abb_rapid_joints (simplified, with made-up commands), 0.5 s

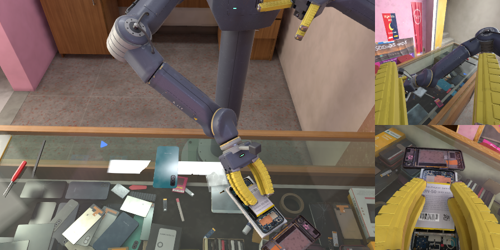R joints 90 34 -123 92 13 -35 -67, 791 -160 53, 80 33 -50, 38 -93 0, 36. L joints 74 31 -59 142 50 -66 -93, 471 -66 412, 51 -86 -7, -84 -51 19, 110. Camera 1161 -427 798, -67 11 -74, 16 99 0
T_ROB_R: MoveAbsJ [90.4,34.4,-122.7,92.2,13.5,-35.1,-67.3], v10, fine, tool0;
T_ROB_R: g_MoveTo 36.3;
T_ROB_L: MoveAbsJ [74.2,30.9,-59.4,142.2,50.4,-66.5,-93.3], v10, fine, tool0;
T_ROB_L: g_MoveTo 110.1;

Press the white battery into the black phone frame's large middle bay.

T_ROB_R: MoveAbsJ [89.2,34.6,-122.2,92.0,12.4,-35.4,-66.9], v20, fine, tool0;
T_ROB_R: g_MoveTo 33.7;
